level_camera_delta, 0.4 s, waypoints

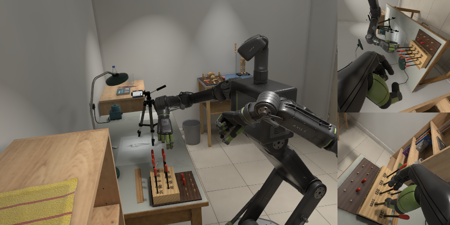R -51 624 1230, -3 100 -1, 10 -1 -100, 25, tips 15 27 125, 24 67 125, 6 67 125, -10 40 66, -22 39 59. L 148 436 863, -67 74 -4, 4 -2 -100, 10, tips 18 -29 106, 18 -64 108, 7 -44 74, -10 -40 66, -21 -39 60. Base. Camera 837, -3 34 94, 100 8 0

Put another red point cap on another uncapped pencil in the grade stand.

R556592488502498501501t500500500i500501500m500501500r500500499l500500500 L501500500500500500501t500500500i500500500m500501500r500500500l500500500 B500500500
